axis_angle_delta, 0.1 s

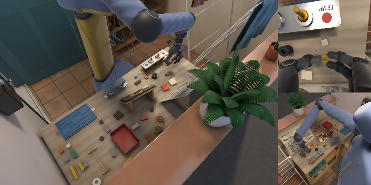R 632 -190 57, -3 -4 -100, 59 81 -5, 13, tips 0 -19 158, 15 16 160, -15 16 160. Base. Camera 721 -1112 1009, -19 51 -84, 93 36 1

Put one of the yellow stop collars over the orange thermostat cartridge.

position: -1.4 0.4 2.1; rotation: 0.00 0.00 1.00 20.5; gripper: 0.0; thumb: 0.0 0.3 -0.1; index: 0.0 -0.3 -0.1; middle: 0.0 -0.3 -0.1
base: 0.0 0.0 0.0
